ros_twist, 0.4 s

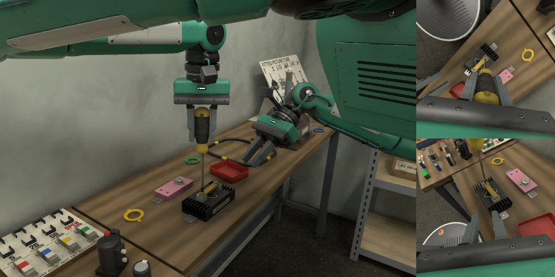R 391 32 102, 2 77 -63, 100 -3 -1, 24. L 401 167 191, 0 1 -100, 58 82 1, 31. Camera -116 492 414, 78 -51 -35, -55 -83 0

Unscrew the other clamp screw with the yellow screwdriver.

right_twist: {linear: {x: 0.000, y: 0.000, z: 0.000}, angular: {x: 0.00, y: 0.00, z: 0.00}}
right_gripper: {position: 0.024}
left_twist: {linear: {x: -0.002, y: -0.005, z: 0.000}, angular: {x: 0.01, y: -0.04, z: 2.02}}
left_gripper: {position: 0.000}
